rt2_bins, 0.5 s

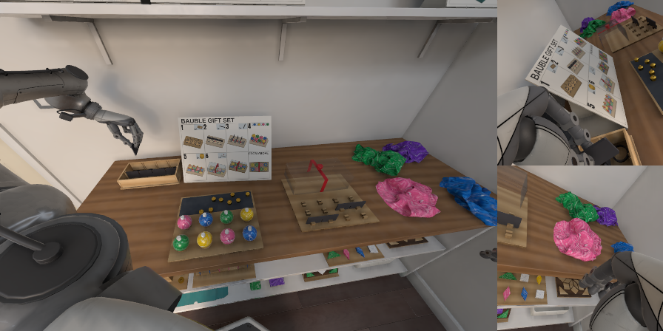R 477 -400 959, 0 0 -100, 100 0 0, 104, tips 9 -10 133, 25 112 135, 6 113 135, -11 113 131. L 424 718 1010, 0 -11 -99, -78 62 -7, 0, tips 17 -43 134, 26 -56 135, 7 -58 134, -11 -47 60. Base. Head 27 40. Camera 128 40 1376, 68 35 -64, 46 -89 0

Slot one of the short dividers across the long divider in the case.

0 128 128 128 128 128 128 0 128 128 128 128 128 128 128 128 128 128 128 128 110 168 74 125 126 88 255 128 128 128 128 128 128 128 128 128 128 128 128 128 128 128 128 128
